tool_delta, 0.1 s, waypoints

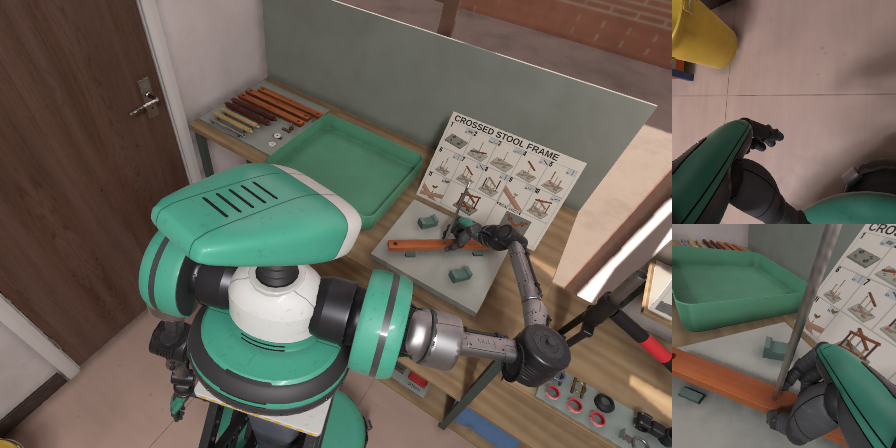R 388 921 757, -43 90 6, -6 -9 99, 14, tips 15 25 124, 15 63 125, 6 45 63, -10 43 56, -22 42 50. L -406 1508 453, 46 88 -8, 88 -45 16, 96, tips 15 12 123, 21 -106 124, 4 -106 125, -13 -107 122, -28 -104 102. Base. Camera 1829, 4 75 66, 100 -6 0

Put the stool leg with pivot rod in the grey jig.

R497498502500500500486t505538484i507467483m500500500r500499500l500500500 L501500500500500500500 B500500500
